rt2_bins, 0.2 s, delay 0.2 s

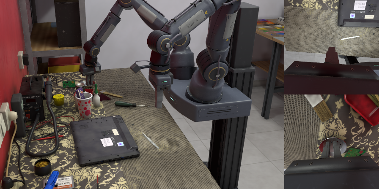R 518 -383 27, 9 -24 -97, 94 35 0, 10. L 340 383 233, 0 1 -100, 0 -100 -1, 0. Base. Camera 653 1405 747, -22 -89 -41, -97 24 1

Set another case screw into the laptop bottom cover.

0 128 128 130 128 128 128 255 128 128 128 128 128 128 255 128 128 128
